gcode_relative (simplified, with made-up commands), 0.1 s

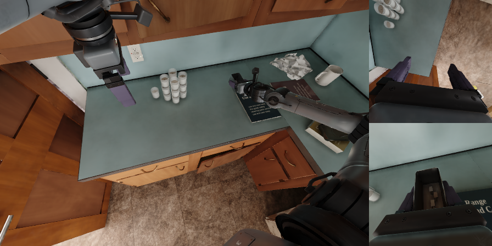R 552 -624 134, 83 -29 -49, -33 -94 0, 59. L 504 -50 473, 2 -4 -100, -96 27 -3, 94. Base. Camera 215 -36 729, 40 -27 -87, -55 -84 0

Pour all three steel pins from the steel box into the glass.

T1 G91 G1 X-10.7 Y-8.6 Z2.6 A0.1 B0.1 C-2.8 S49.2
